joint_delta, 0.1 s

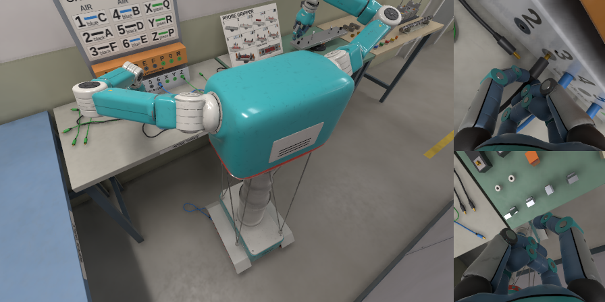R joints 62 95 -36 114 -75 94 19, 400 -404 1118, 19 7 -98, -92 -33 -20, 0, tips 0 17 97, 15 0 123, 0 -16 70, -15 0 123. L joints 67 68 -77 91 -116 54 54, 593 387 899, 50 5 -87, 86 10 50, 0, tips 0 -17 96, 9 0 121, 0 15 71, -8 0 121. Torso joints 448. Base. Camera -424 404 1597, 55 -29 -78, -45 -89 1

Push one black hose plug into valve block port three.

R501498499499499501500500t500507488i500500500m500500507r500500500 L503487501473507496484500t500493488i486500491m500501506r513500492 B500500500
